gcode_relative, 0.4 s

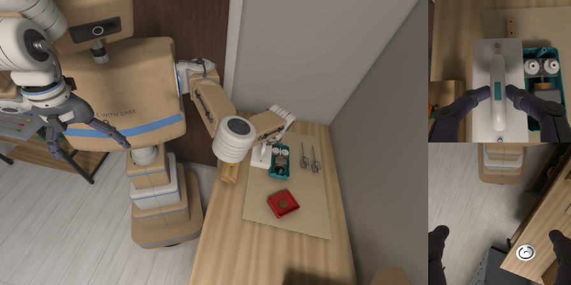R 284 -12 471, 0 0 -100, 0 100 0, 126, tips 0 -74 146, 0 74 147. L 115 556 150, -40 20 -89, 43 90 0, 14, tips 0 14 146, 0 -17 146. Base. Camera 600 197 838, -60 15 -78, 21 98 3

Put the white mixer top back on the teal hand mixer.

T1 G91 G1 X0.1 Y0.7 Z-0.1
T2 G91 G1 X31.9 Y66.8 Z11.9 A-0.1 B0.0 C0.4 S0.0
